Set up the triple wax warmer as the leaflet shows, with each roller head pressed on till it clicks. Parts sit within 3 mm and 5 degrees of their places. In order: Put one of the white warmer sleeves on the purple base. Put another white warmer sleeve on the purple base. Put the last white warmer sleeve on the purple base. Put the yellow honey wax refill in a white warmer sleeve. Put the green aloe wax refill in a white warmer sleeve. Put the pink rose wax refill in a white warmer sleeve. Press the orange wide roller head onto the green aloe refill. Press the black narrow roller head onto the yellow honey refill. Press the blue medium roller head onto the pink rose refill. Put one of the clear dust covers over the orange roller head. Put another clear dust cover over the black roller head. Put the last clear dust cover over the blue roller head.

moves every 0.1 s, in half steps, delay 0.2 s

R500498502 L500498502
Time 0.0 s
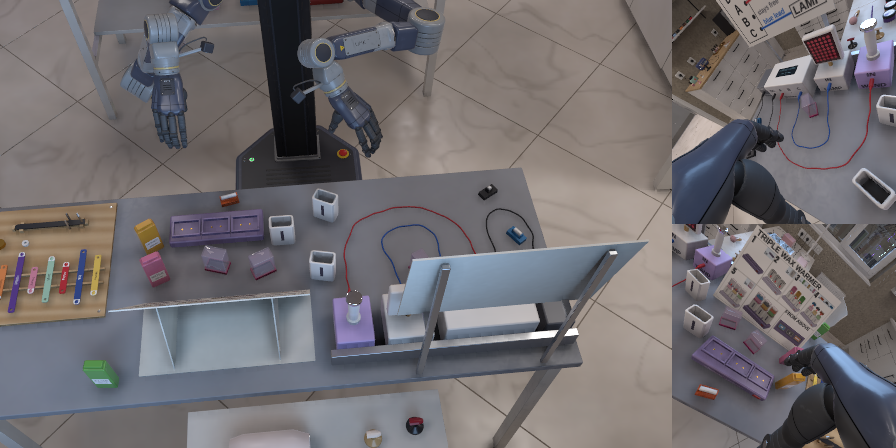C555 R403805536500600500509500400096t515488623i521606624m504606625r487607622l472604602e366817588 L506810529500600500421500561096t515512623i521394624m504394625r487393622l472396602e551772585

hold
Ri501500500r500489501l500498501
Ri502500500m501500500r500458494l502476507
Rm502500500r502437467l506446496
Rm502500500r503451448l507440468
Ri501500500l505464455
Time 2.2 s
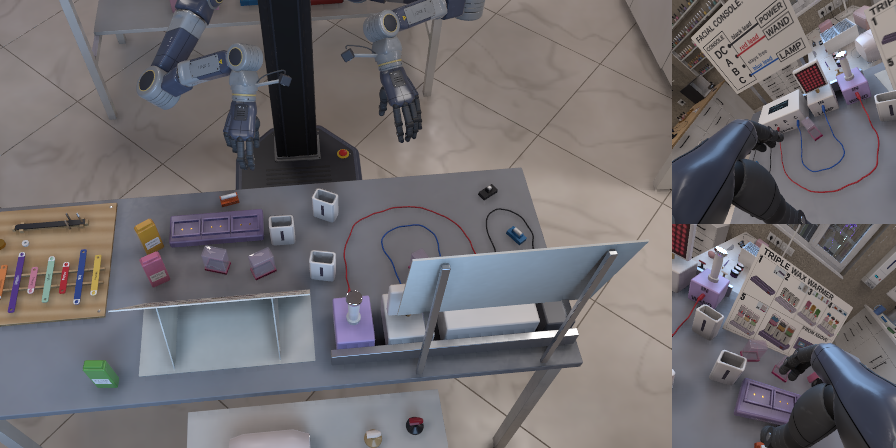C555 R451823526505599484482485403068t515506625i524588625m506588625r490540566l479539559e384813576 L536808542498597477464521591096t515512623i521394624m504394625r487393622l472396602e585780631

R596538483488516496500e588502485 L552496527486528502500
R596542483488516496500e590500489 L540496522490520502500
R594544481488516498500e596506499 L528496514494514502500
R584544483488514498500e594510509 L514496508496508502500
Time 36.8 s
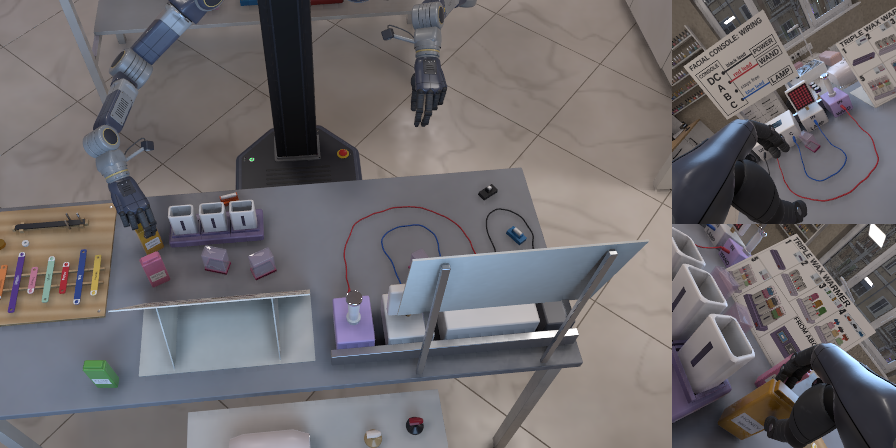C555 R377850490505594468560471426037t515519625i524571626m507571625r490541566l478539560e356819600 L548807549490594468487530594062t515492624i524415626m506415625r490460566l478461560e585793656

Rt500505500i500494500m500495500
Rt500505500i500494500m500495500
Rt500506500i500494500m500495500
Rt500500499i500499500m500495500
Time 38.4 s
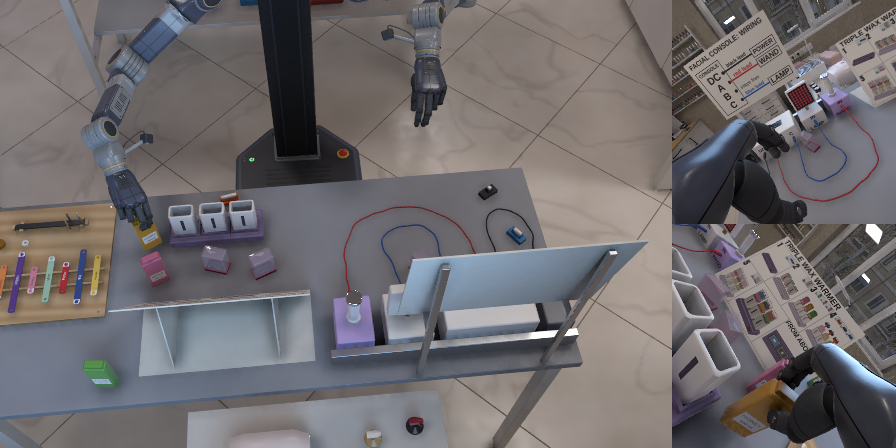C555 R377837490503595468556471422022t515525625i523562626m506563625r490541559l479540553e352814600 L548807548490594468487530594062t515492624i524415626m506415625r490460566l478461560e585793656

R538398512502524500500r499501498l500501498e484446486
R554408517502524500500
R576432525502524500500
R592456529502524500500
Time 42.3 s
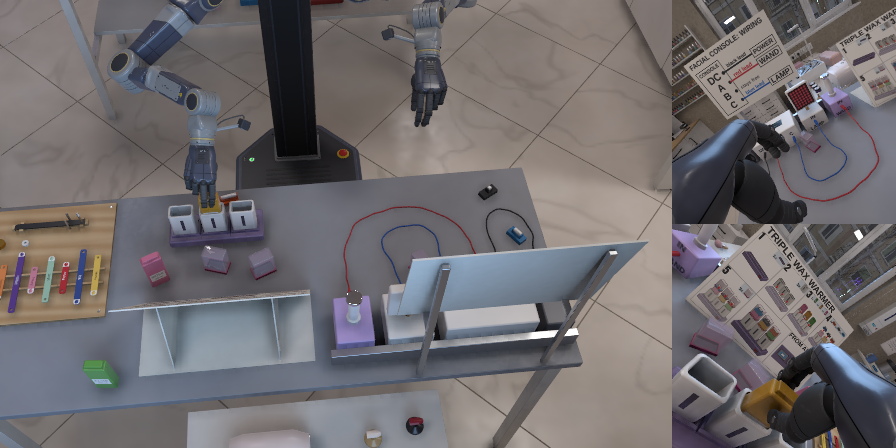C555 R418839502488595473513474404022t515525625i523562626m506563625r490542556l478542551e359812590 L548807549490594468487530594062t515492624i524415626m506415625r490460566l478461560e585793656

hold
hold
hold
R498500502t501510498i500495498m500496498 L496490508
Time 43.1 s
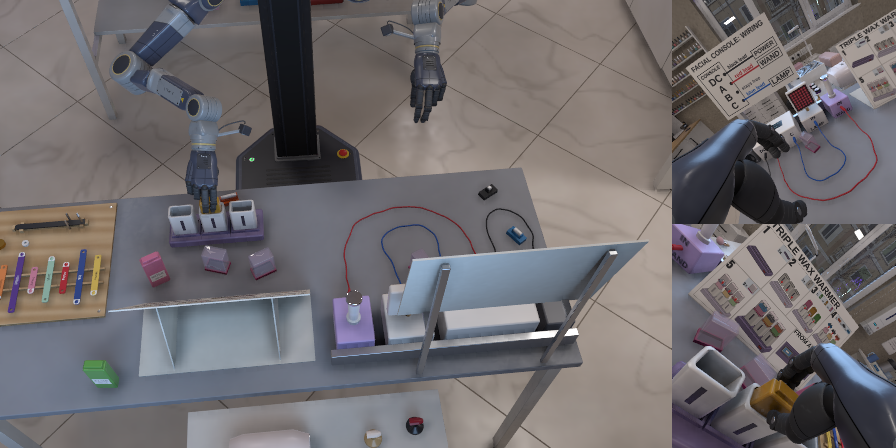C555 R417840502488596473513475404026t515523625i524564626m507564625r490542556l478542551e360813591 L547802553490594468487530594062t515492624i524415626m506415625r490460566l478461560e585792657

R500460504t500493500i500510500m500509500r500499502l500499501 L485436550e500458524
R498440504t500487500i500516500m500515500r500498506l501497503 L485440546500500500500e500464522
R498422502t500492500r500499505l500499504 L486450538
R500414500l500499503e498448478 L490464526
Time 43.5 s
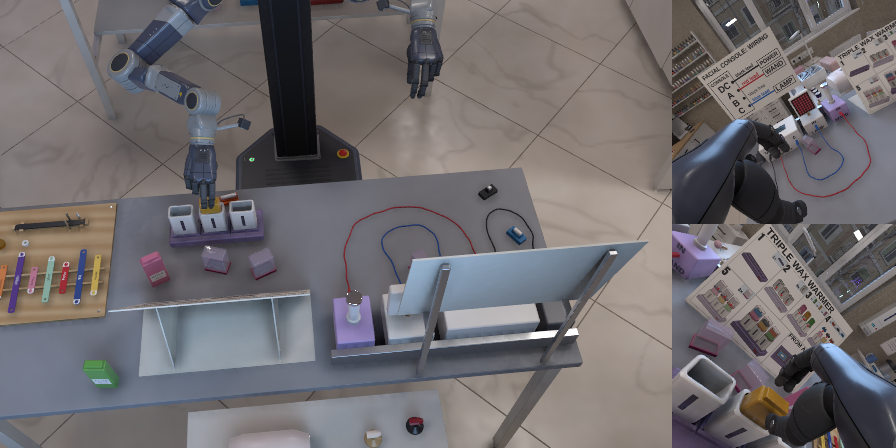C555 R417829503488595473513474404049t515513625i523577626m507577625r490540560l478540553e359808588 L544789562490594468486531594062t515492624i524415626m506415625r490460566l478461560e585784663

R500418502r500500502l500501504 L494476516
R500438502i501500500r500500502 L498488510
R498460502r500500502
R498480502r500500502l500500501
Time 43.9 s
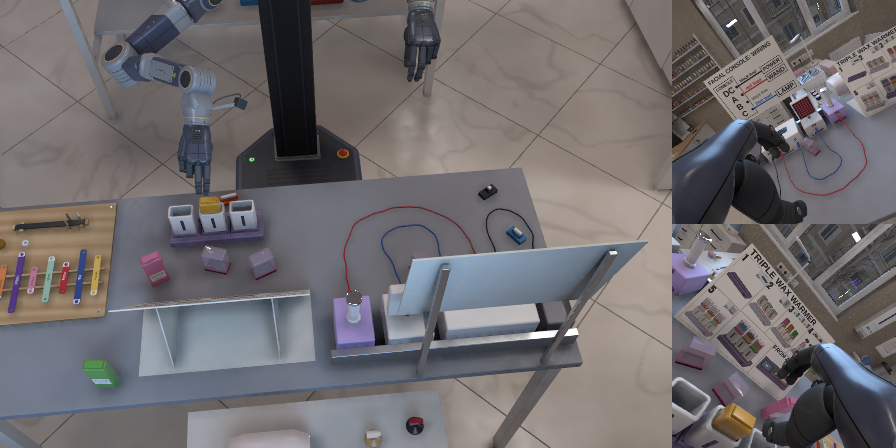C555 R418814503488595473513474404054t515512625i523581626m507581625r490540562l478540557e359799584 L543785565490594468486531594062t515492624i524415626m506415625r490460566l478461560e585781664

R498494502r500500502
Rr500500502
Rr500500502l501499501
hold
R500498502
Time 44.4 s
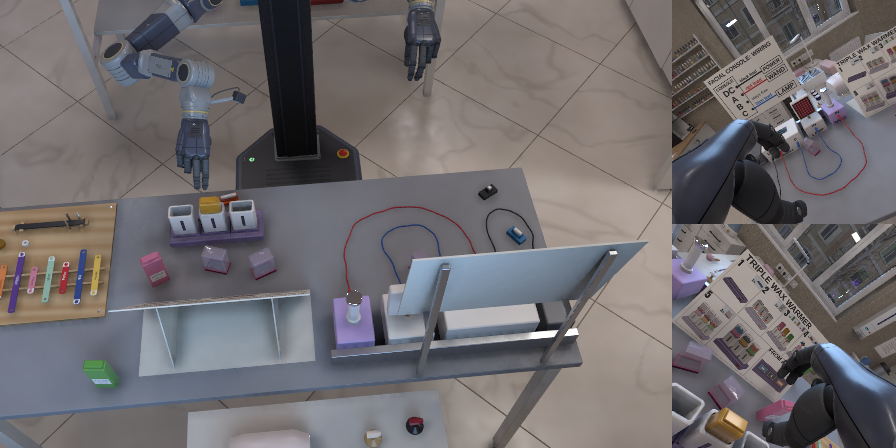C555 R418812502488595473513474404054t515512625i524581626m507581625r490540566l479539559e359798584 L543785565490594468487531594062t515492624i524415626m506415625r490460566l478461560e585781664

hold
L500498502
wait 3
B502500499
B507501496
B514502491
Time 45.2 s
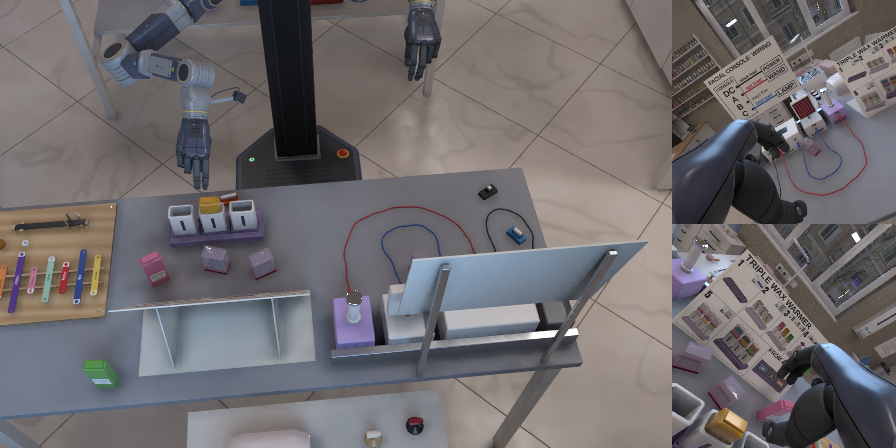C555 R417812502488595473513474404054t515512625i524581626m507581625r490540566l479539559e359797583 L543784565490594468487531594062t515492624i524415626m506415625r490460566l478461560e585781664

B522503487
B529504483
B535505479
B541506475
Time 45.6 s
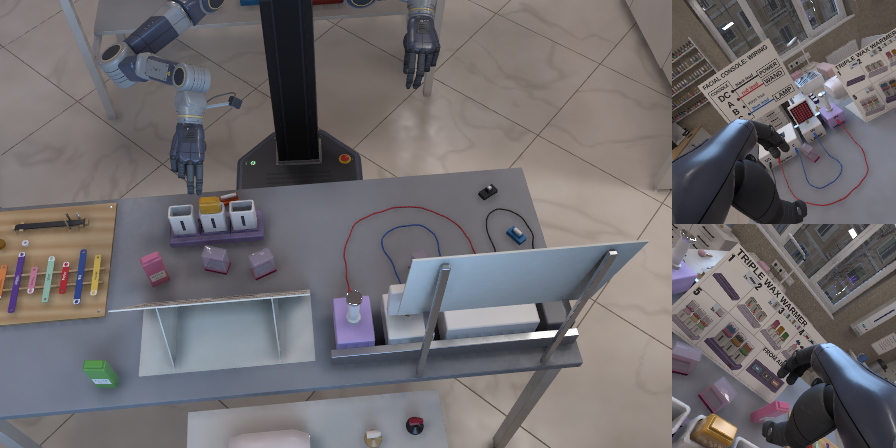C555 R413812495487595473509474404054t515512625i524581626m507581625r490540566l479539559e358797578 L541784553488594468490531595062t515492624i524415626m506415625r490460566l478461560e587781650

B546506472
B550506470
B554507468
B557507466
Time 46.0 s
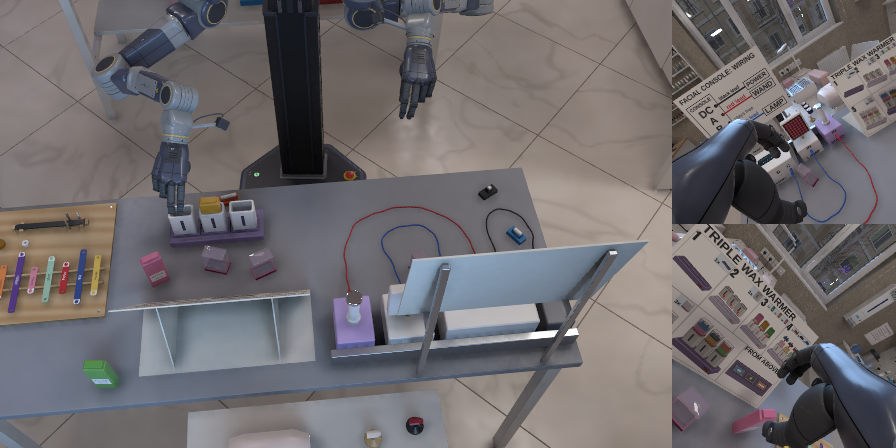C555 R404812480484595475501474403054t515512625i524581626m507581625r490540566l479539559e356797567 L536785527486594469498531595062t515492624i524415626m506415625r490460566l478461560e589781620

B558507465
B558507465
B558507465
B557507466
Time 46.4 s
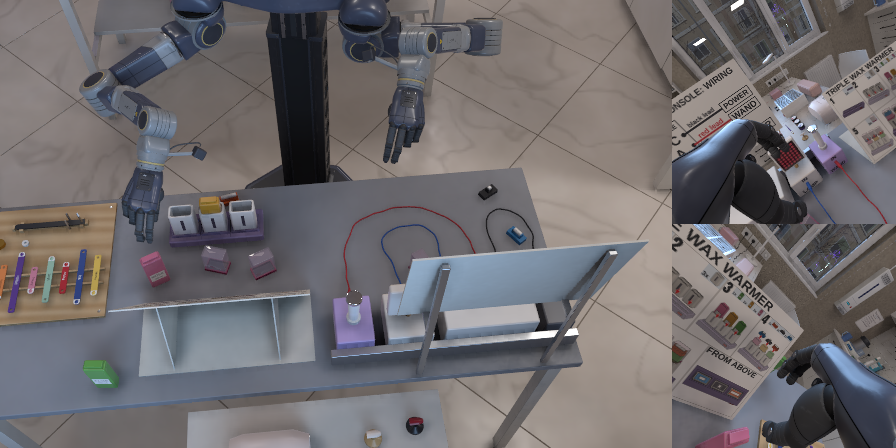C555 R387812459481595477489475404054t515512625i524581626m507581625r490540566l479539559e351797553 L524785489482594472510530595062t515492624i524415626m506415625r490460566l478461560e589781580

B555507467
B551506469
B547506472
B542506475
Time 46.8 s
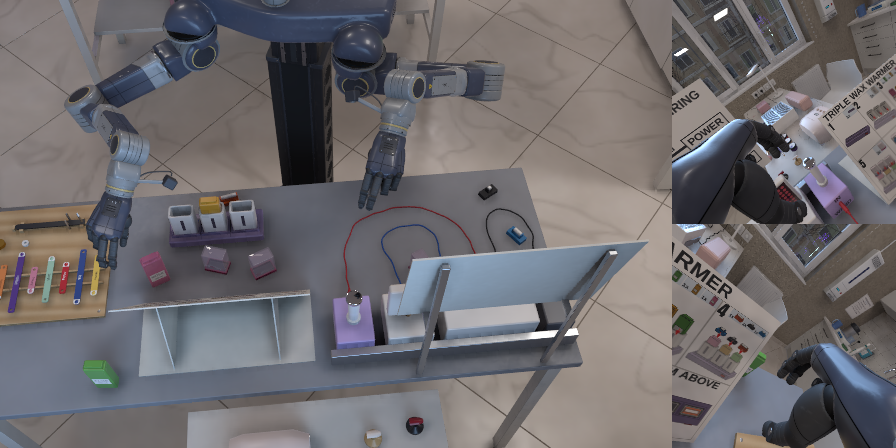C555 R371812443479595479480475405054t515512625i524581626m507581625r490540566l479539559e344797541 L511785460479594474519530593062t515492624i524415626m506415625r490460566l478461560e584781543

B537505478
B530504482
B524503486
B516502490
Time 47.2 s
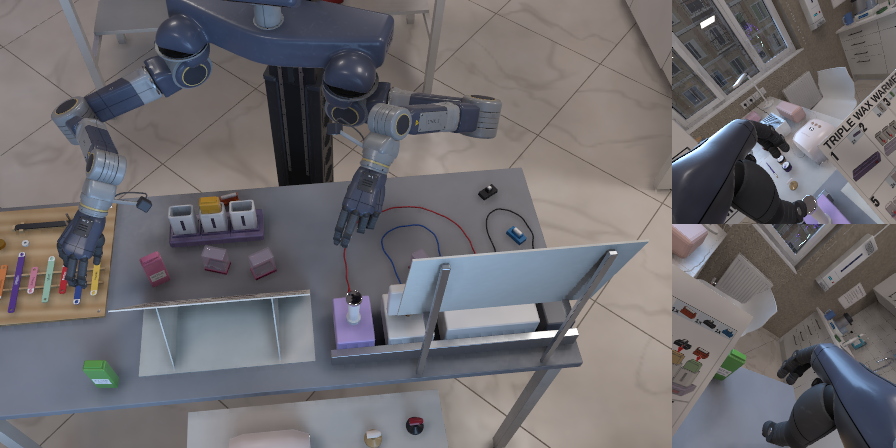C555 R361812434478596480474475407054t515512625i524581626m507581625r490540566l479539559e340797533 L501785442478594475525530592062t515492624i524415626m506415625r490460566l478461560e579781519

B509501494
hold
hold
hold
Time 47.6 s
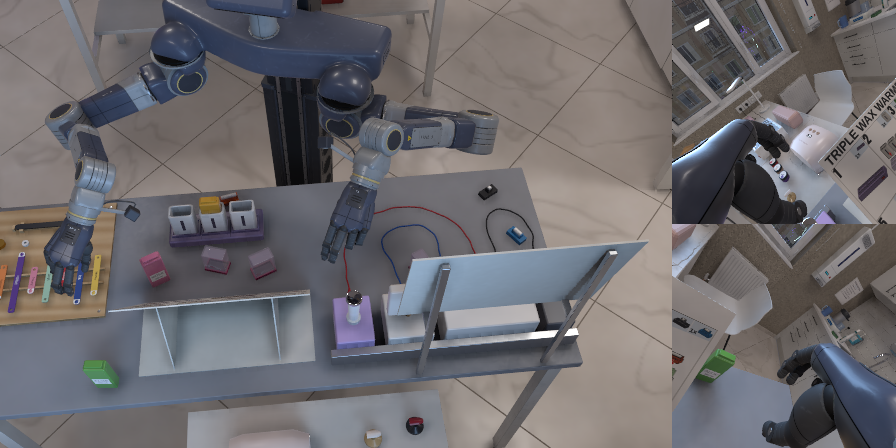C555 R358812432478595480472474407054t515512625i524581626m507581625r490540566l479539559e338797530 L498785438477594475526530592062t515492624i524415626m506415625r490460566l478461560e577781512

hold
hold
R500506488500498498500
R504512476498494494500
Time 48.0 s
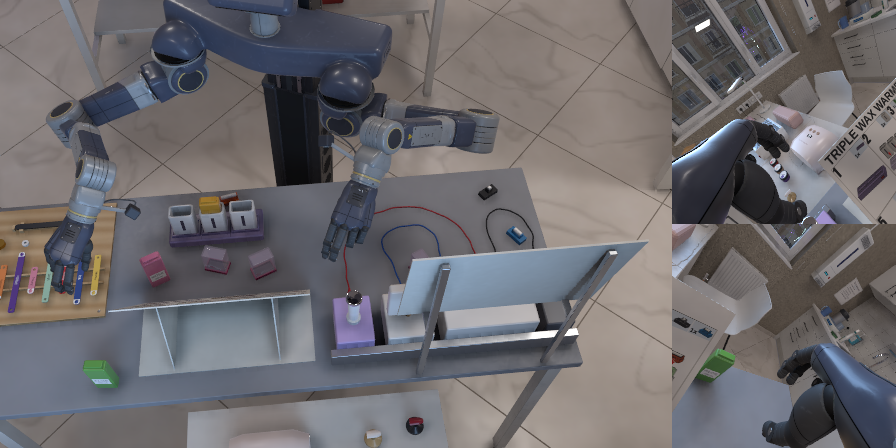C555 R358812432478595480472474407054t515512625i524581626m507581625r490540566l479539559e338797530 L498785438477594475526530592062t515492624i524415626m506415625r490460566l478461560e577781512

R508520460496490490500
R507530442494486488500
R509540426492482484500
R511544418492478480500e526518466
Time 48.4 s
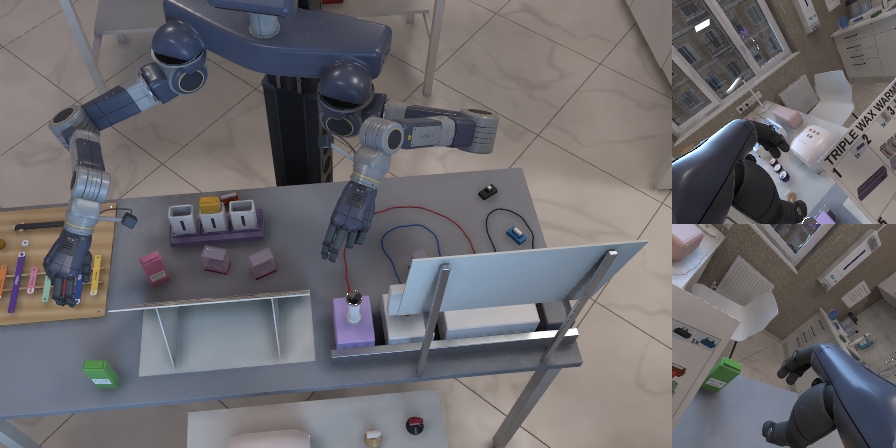C555 R360818421488596476479474406054t515512625i524581626m507581625r490540566l479539559e341801527 L499785438477594475526531592062t515492624i524415626m506415625r490460566l478461560e577781512

R511548416494478480500e530512462
R509548418494480480500
R509550430494480482500
R507550446494484484500
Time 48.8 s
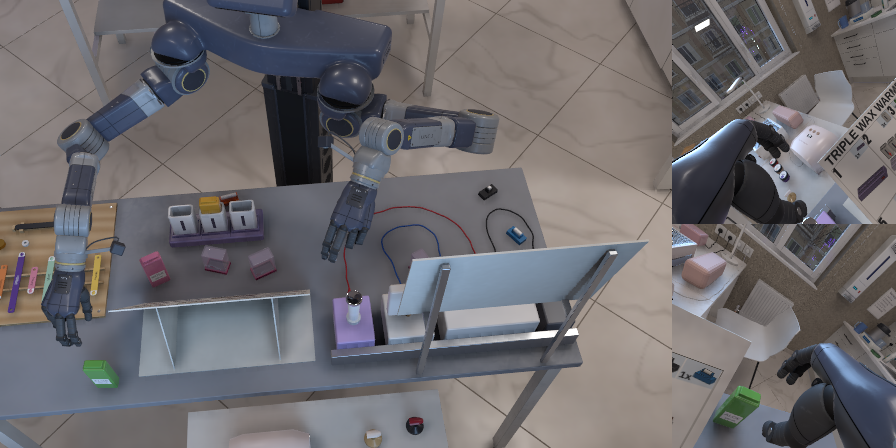C555 R363827404504596473489473404054t515512625i524581626m507581625r490540566l479539559e348804518 L498785438478594475526531592062t515492624i524415626m506415625r490460566l478461560e577781512

R504540470494490490500 L500498504
R500528490496494494500
R498514500
R500502502
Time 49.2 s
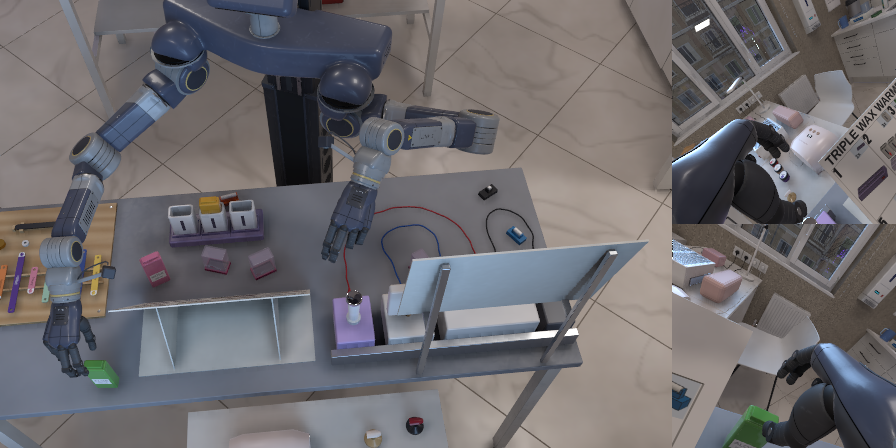C555 R364837396515595471495472404054t515512625i524581626m507581625r490540566l479539559e354807513 L499785438477594475526530592062t515492624i524415626m506415625r490460566l478461560e577781512

hold
hold
R500508504t500505500i500495500m500495500
R500516506
R500526506500500502500i500494500m500495500
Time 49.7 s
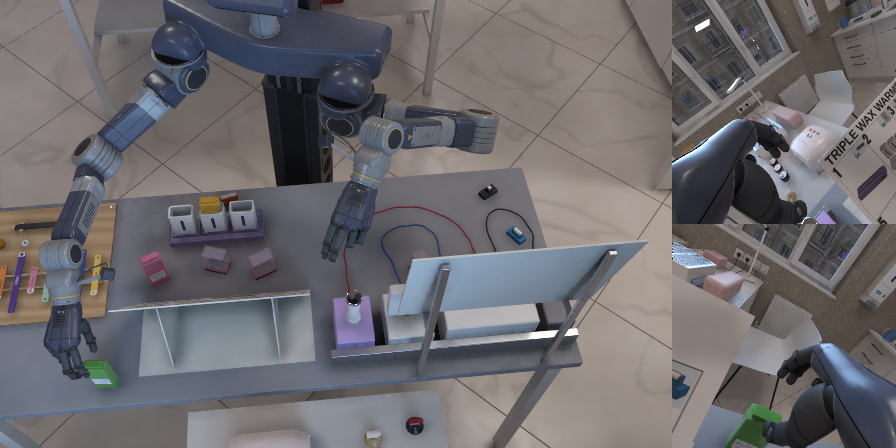C555 R364837395515594471495471404054t515512625i524581626m507581625r490540566l479539559e354808513 L499785438477594475526531592062t515492624i524415626m506415625r490460566l478461560e577781512

R502534504t500504499i500493499m500495500
R502538504t500505499i500493499m500495500
R500536504i500494500m500495500
R498526502t500504500i500496500m500495500e504504500
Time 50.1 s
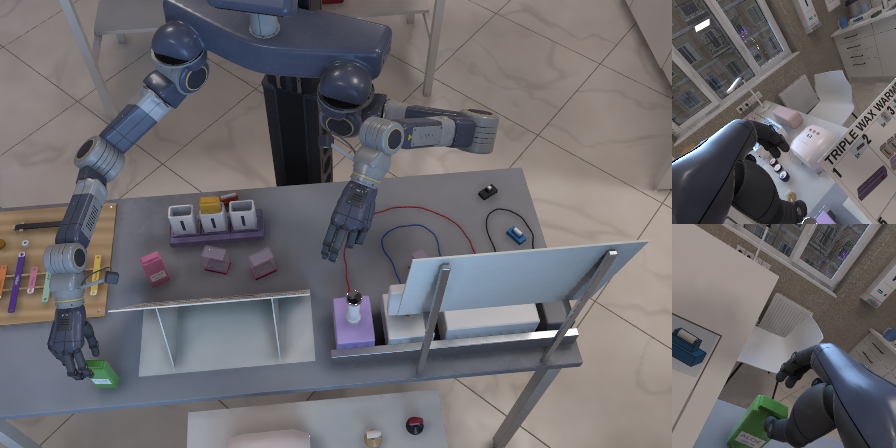C555 R365845396514595471496471404037t515519624i524571625m507572625r490540566l479539559e355812514 L499785438477594475526531592062t515492624i524415626m506415625r490460566l478461560e577781512

R500518502i500495500m500495500
Rt500503500i500495500m500495500
Rt500504500i500495500m500495500
Rt500504500i500495500m500495500
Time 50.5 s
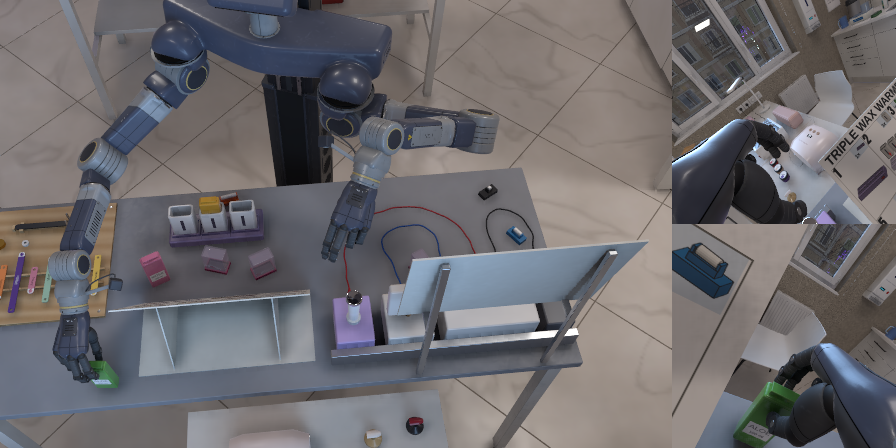C555 R364850396514595471496471404028t515523624i524565625m507566625r490540566l479539559e356813514 L499785438477594475526531592062t515492624i524415626m506415625r490460566l478461560e577781512

Rt500499500i499500500m500495500
Rt500504499i499498499m500499499
Rt501512497i499495498m499497498r500500498l500500499
Rt501519496i499492498m499495497r500500497l501500497
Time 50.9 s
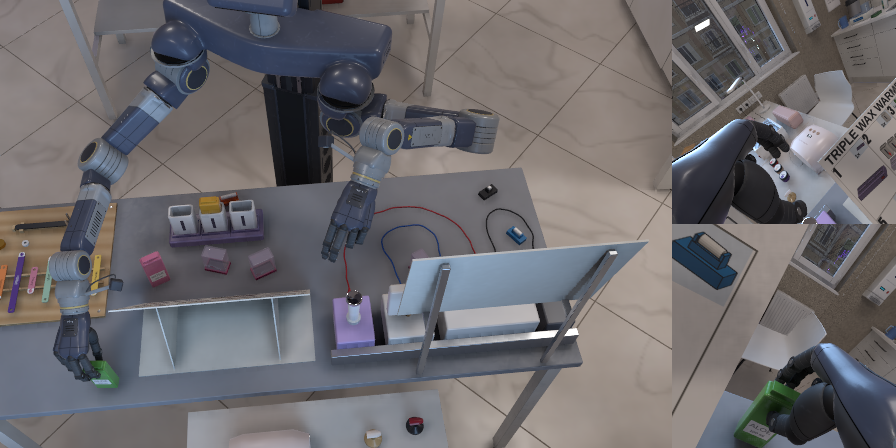C555 R365850396514595471496471404025t515522624i523563625m507562626r490540566l479539559e356813514 L499785438477594475526531592062t515492624i524415626m506415625r490460566l478461560e577781512

Rt501518496i499492498m500493497r500500497
Ri499491497m500492497r500500497l501501497
Ri499490497r500500497
Rt502517496r500500497l500500498
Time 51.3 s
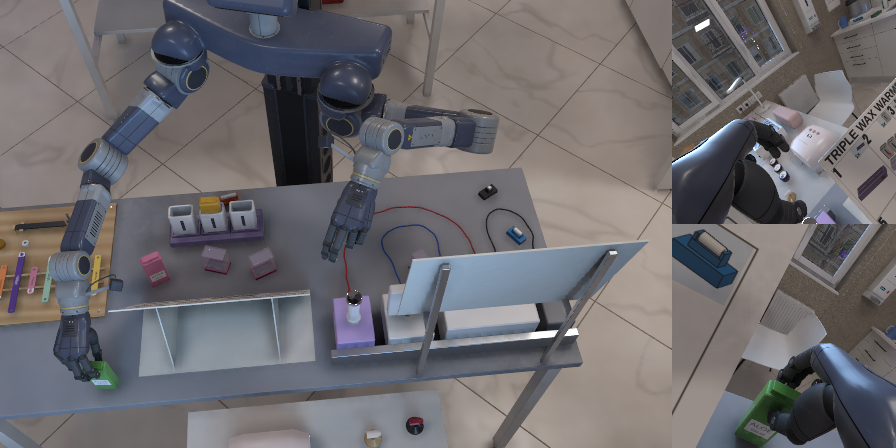C555 R365850396514595471496471404022t515525624i524562625m507563625r490540563l479540556e356813514 L499785438477594475526531592062t515492624i524415626m506415625r490460566l478461560e577781512

Rr500500497l500500498
hold
R500486504r500501497l500501498
R500472504
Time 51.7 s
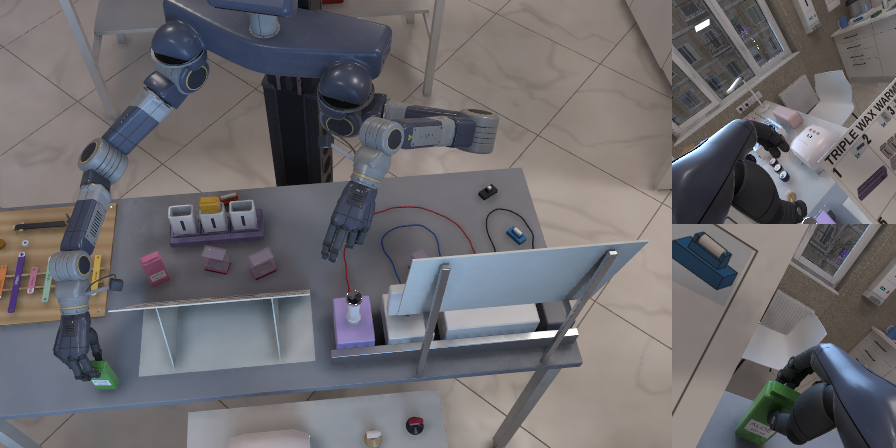C555 R365850396514595471496471404022t515525624i524561625m506562625r490540559l479540553e356813514 L499785438477594475526531592062t515492624i524415626m506415625r490460566l478461560e577781512

R498450502
R500432502t502518495i498492497r500501499l500501499
R500426502
R500430504
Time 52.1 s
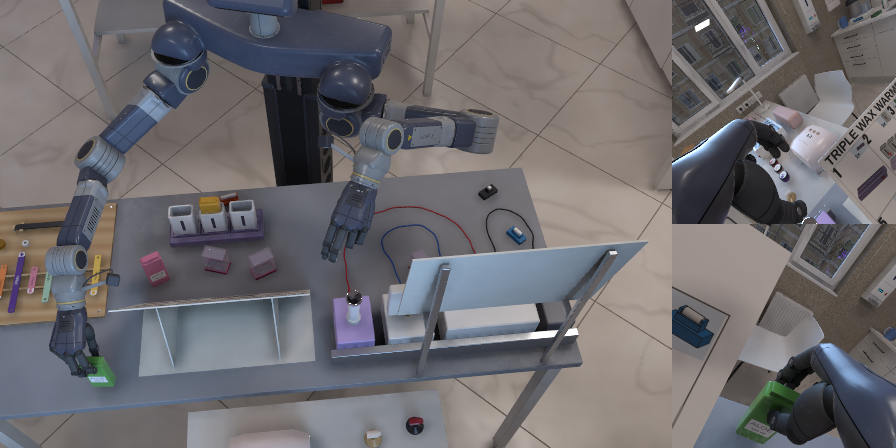C555 R364838396514595471496471404022t515525624i524561625m506562625r490541557l478542551e354809514 L498785438477594475526530592062t515492624i524415626m506415625r490460566l478461560e577781512

R500446504r499501499
R500466502
R500482502e498488496
Re498492498
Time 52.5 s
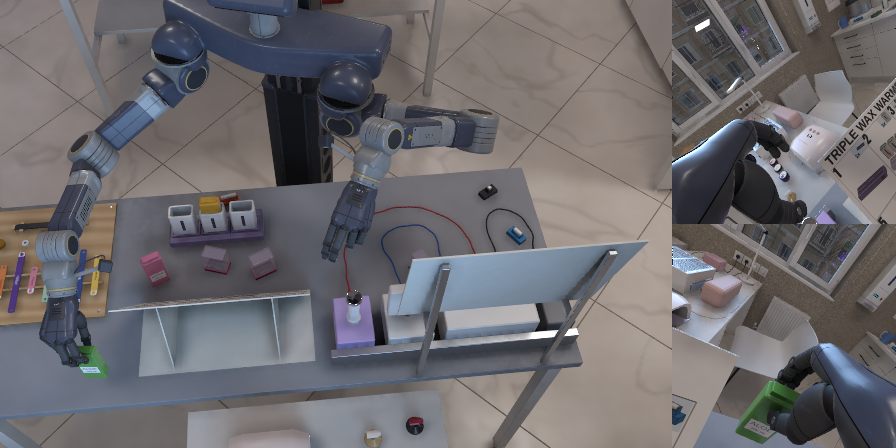C555 R364828396514595471495471404022t515525624i523561625m506562625r490542556l478542551e353804513 L499785438477594475526531592062t515492624i524415626m506415625r490460566l478461560e577781512

hold
hold
B500500499
B497503493
B493508481
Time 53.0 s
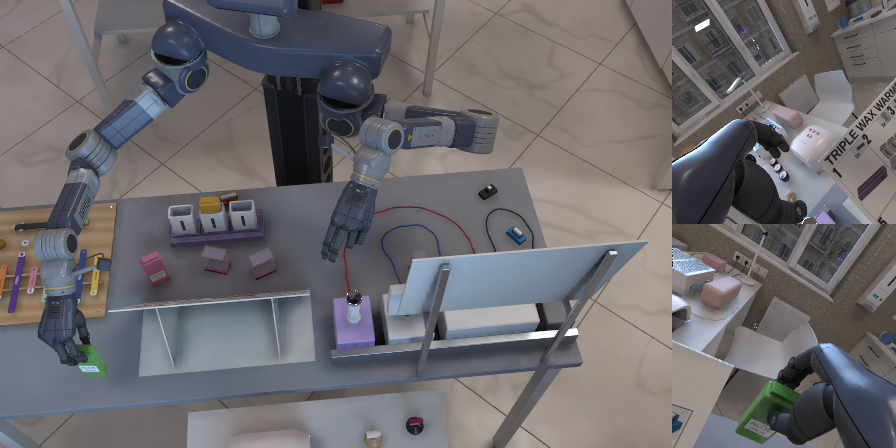C555 R364828396514595471496471404022t515525624i523561625m506562625r489542556l478542551e352803513 L498785438477594475526531592062t515492624i524415626m506415625r490460566l478461560e577781512

B489514468
B486519456
B482524446
B479528437
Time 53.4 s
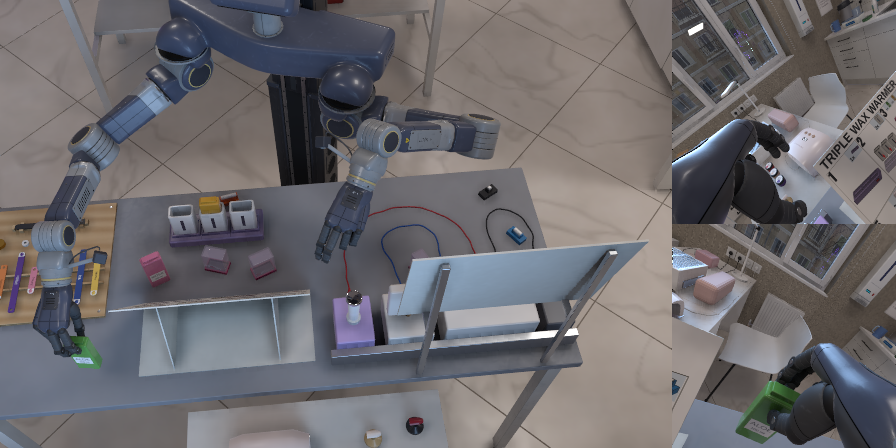C555 R356828408512595470487471405022t515525624i523561625m506562625r489542556l478542551e355803525 L493784438475594477535531589062t515492624i524415626m506415625r490460566l478461560e579781504

B478530431
B477532427
B476532426
B477531428
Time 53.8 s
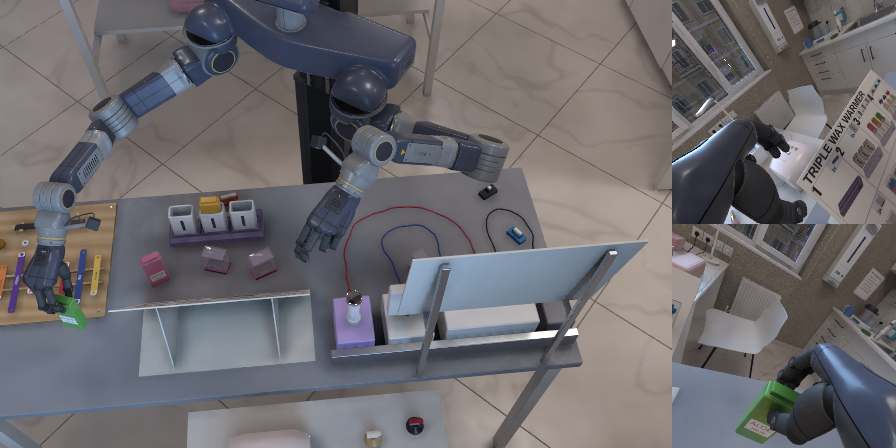C555 R344828433506595468470471409022t515525624i523561625m506562625r489542556l478542551e365803552 L484784438472594482550531581062t515492624i524415626m506415625r490460566l478461560e579781484

B479530433
B480527439
B483523447
B486518458
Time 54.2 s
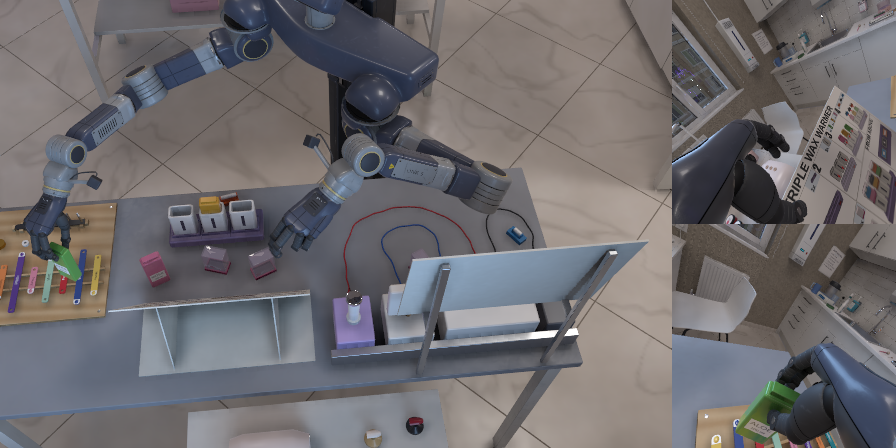C555 R335828466499595467451471418022t515525624i523561625m506562625r489542556l478542551e380804576 L473784440468594489566531568062t515492624i524415626m506415625r490460566l478461560e576781465

B490512471
B495506484
hold
hold
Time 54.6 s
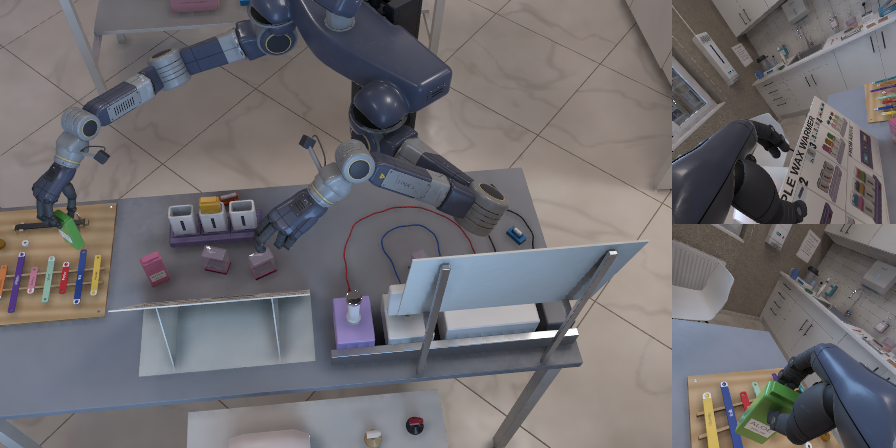C555 R333828484495595468442471424022t515525624i523561625m506562625r489542556l478542551e389804586 L467785442467594492574531560062t515492624i524415626m506415625r490460566l478461560e573781457

hold
hold
hold
R516494506500496500500i499492498m500494498r500501500
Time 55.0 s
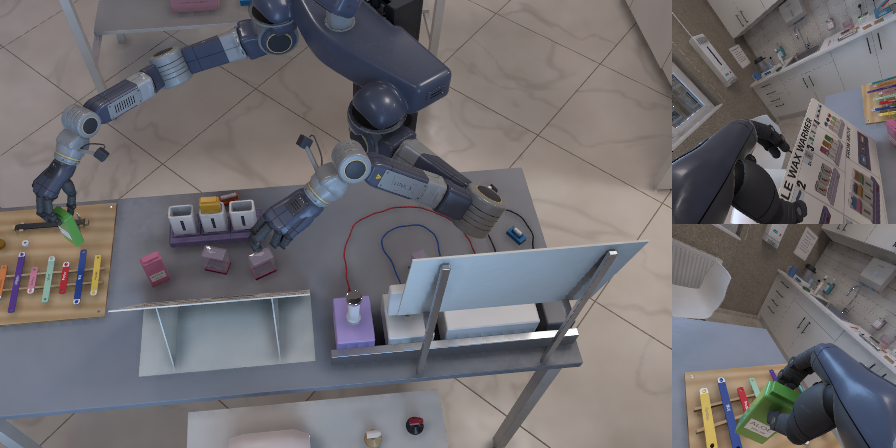C555 R332828484495595468442471424022t515525624i523561625m506562625r489542556l478542551e389804586 L466785442467594492574530560062t515492624i524415626m506415625r490460566l478461560e573781457

R530490510500492500500
R550486515500486500500
R572480519502478498500
R586474523502474498500
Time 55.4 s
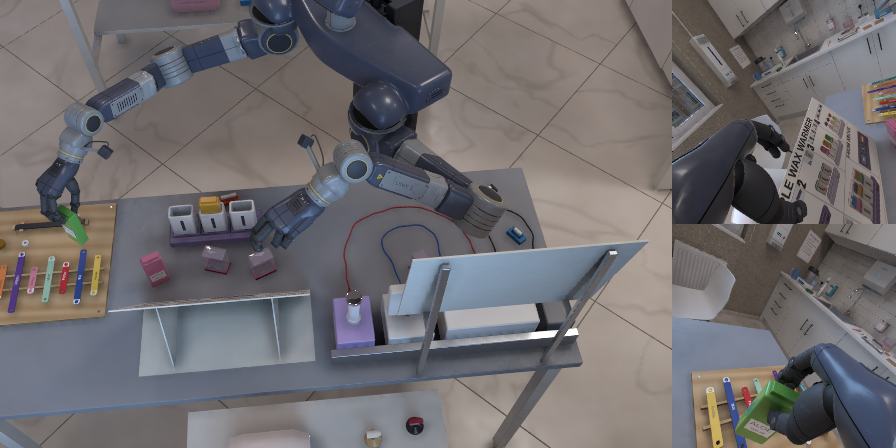C555 R339827485497595468447471420022t515525624i524562625m507562625r490543556l478542551e389805590 L467785442467594492574530560062t515492624i524415626m506415625r490460566l478461560e573781457

R594472527502470500500e502508538
R598472527502468498500e502504536
R600474525502468498500e502506528
R600474525502468498500e502506522
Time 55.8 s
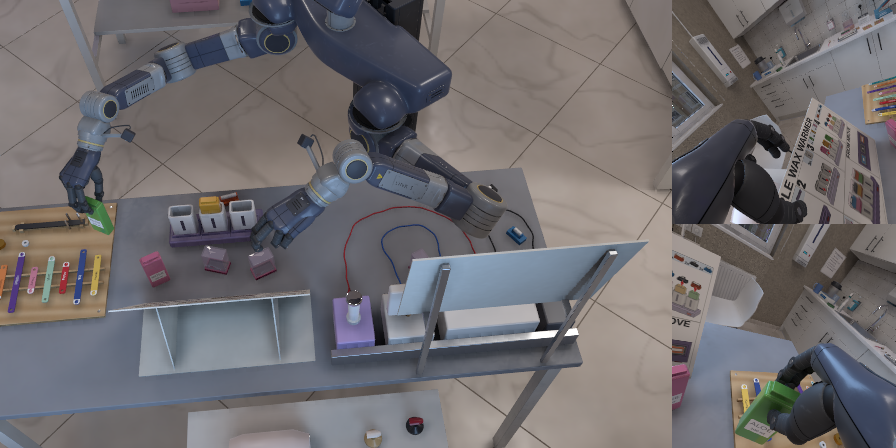C555 R359821491504595469465473411022t515525624i524562625m507562625r490543556l478542551e390808598 L467784442467594492574531560062t515492624i524415626m506415625r490460566l478461560e573781457

R600476525502468498500e502504518
R600476527502468498500e502502514
R598480527504470498500e502502510
R590486523502472500500e504506506
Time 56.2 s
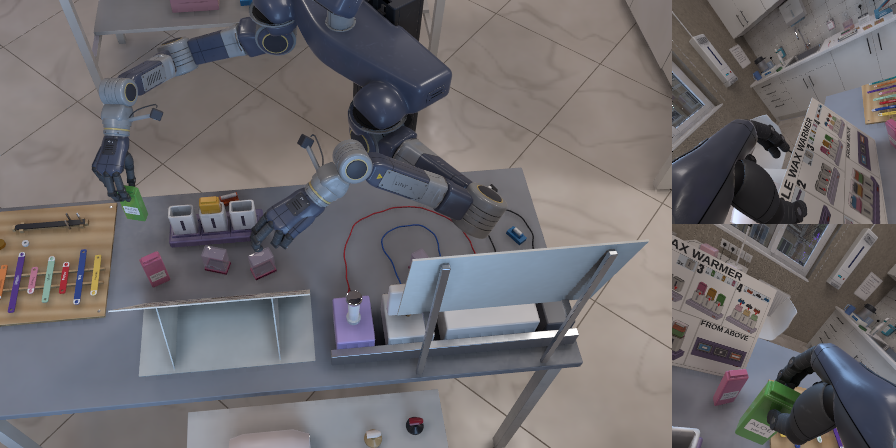C555 R381816496511595472487474404022t515525624i524562625m507562625r490543556l478542551e390809603 L467785442467594493574530560062t515492624i524415626m506415625r490460566l478461560e573781457

R578496519502476500500e504508504
R550508513502484498500
R524516508500490498500
R508512504
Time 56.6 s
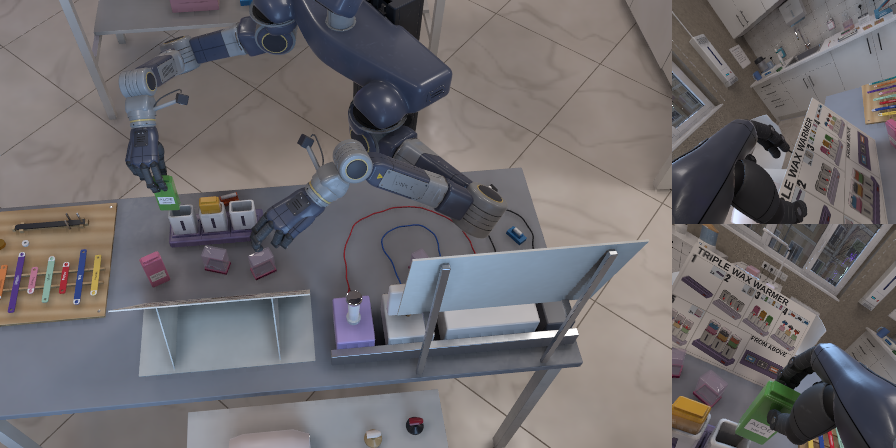C555 R398815500516596476503475403022t515525624i524562625m507562625r490543556l478542551e391811605 L467785442467594492574531560062t515492624i524415626m506415625r490460566l478461560e573781457

R502504502
Rt503518495
hold
hold
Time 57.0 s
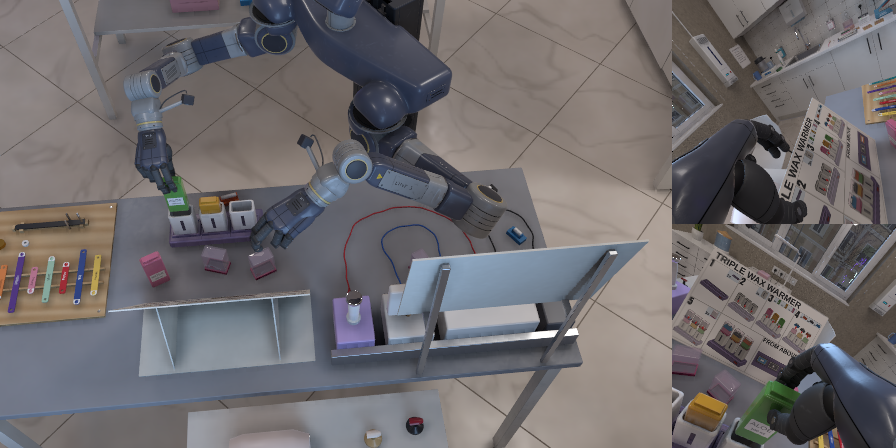C555 R399817500517596476505475403022t515525624i524562625m507562625r490543556l478542551e392812605 L467785442467594492574530560062t515492624i524415626m506415625r490460566l478461560e573781457

hold
hold
R500500504
hold
hold
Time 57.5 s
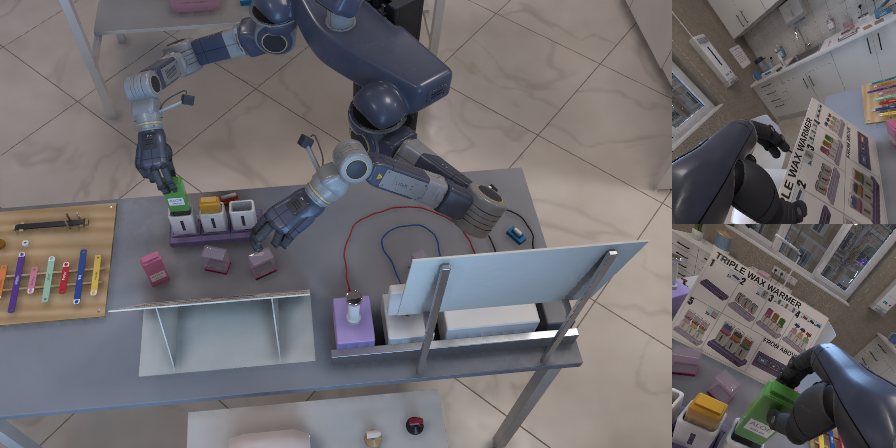C555 R399817500517596476505475403022t516525624i524562625m507562625r490543556l478542551e392812605 L467785442467594492574531560062t515492624i524415626m506415625r490460566l478461560e573781457

hold
R500500502
R500504502
R500508502498498500500
R498508504498496500500
R498508504
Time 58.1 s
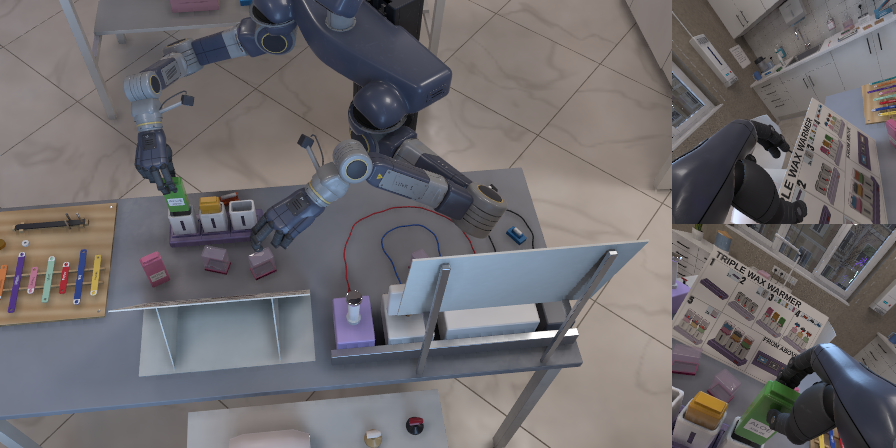C555 R398819500517596476506475403022t516525624i524562625m507562625r490543556l478542551e393814605 L467785442467594492574531560062t515492624i524415626m506415625r490460566l478461560e573781457

R500508502
R502510502
R502508502
R500508502
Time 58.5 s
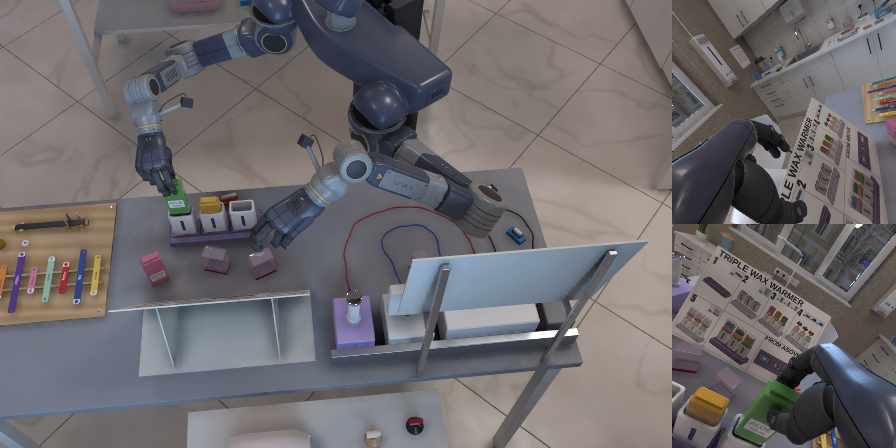C555 R398821500517596476507475404022t516525624i524562625m507562625r490543556l478542551e394815606 L467785442467594492574531560062t515492624i524415626m506415625r490460566l478461560e573781457

R500508502
R500506502
hold
hold
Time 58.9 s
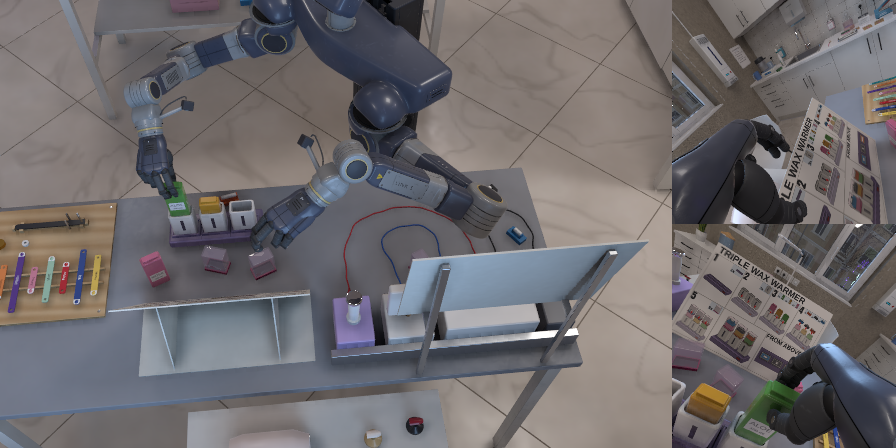C555 R398823500517596476507475404022t516525624i524562625m507562625r490543556l478542551e394816606 L467785442467594492574531560062t515492624i524415626m506415625r490460566l478461560e573781457

hold
R502510504
R502524504
R502538502e512518508
R500546502e514522510
